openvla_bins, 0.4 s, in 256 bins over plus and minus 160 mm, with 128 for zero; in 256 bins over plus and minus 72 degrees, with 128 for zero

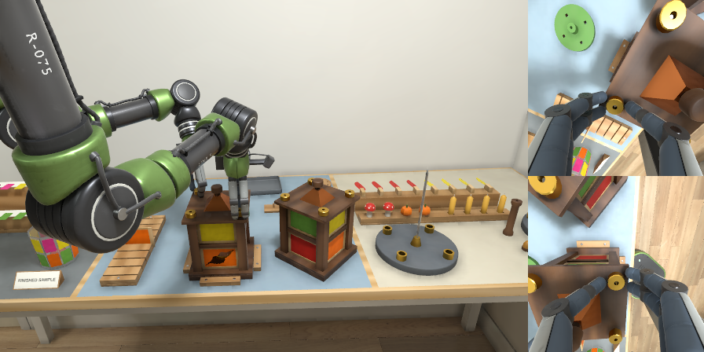R -57 76 869, 4 93 35, 9 35 -93, 27, tips 0 -23 145, 12 22 146, -12 22 147. L -172 33 975, 2 88 47, 40 42 -81, 25, tips 0 21 145, 12 -21 146, -12 -21 146. Base. Camera 624, -4 -91 -42

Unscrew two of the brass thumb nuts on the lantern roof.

128 128 128 129 132 130 56 128 128 128 128 128 128 128 128 128 128 128 128 128 132 130 57 128 128 128 128 127 128 128 128 128 128 128 128
